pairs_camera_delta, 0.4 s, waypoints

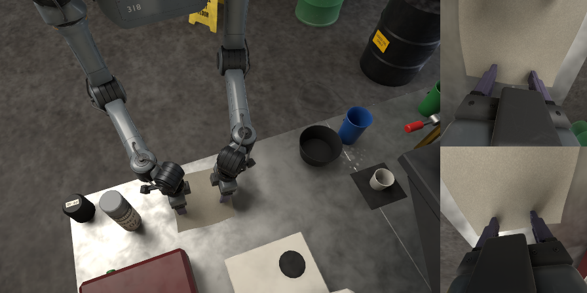R -138 187 1049, 3 49 87, 28 83 -48, 68. L 2 149 1063, -14 53 84, -28 -83 48, 68. Base. Camera 1016, -3 -49 -87

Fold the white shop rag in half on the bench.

R: position x=+0 y=+1 z=+3 rotation rx=+0.2 ry=+0.0 rz=+0.0 grip=-10 | L: position x=+0 y=+0 z=+4 rotation rx=+0.0 ry=-0.1 rz=+0.0 grip=-10 | base forward=+0 left=+0 turn_left=+0.0
